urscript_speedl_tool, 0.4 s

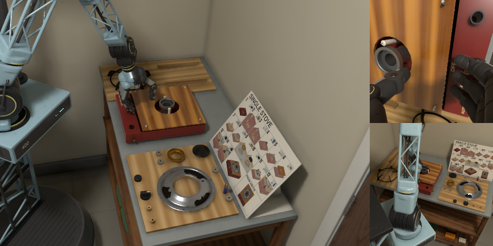R -103 1119 1428, 27 96 7, -92 28 -26, 73, tips 0 -49 176, 30 47 178, 0 48 179, -30 46 178. Base. Camera 1247, 5 65 75, 100 -8 0

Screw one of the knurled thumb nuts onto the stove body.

speedl(in_tool([0.000, -0.021, -0.046, -0.25, -0.01, 0.00]), a=5)
rq_move(134)
set_thumb([0.000, 0.000, 0.000])
set_index([0.000, 0.000, 0.000])
set_middle([0.000, 0.000, 0.000])
set_ring([0.000, 0.000, 0.000])
set_base([0.000, 0.000, 0.000])
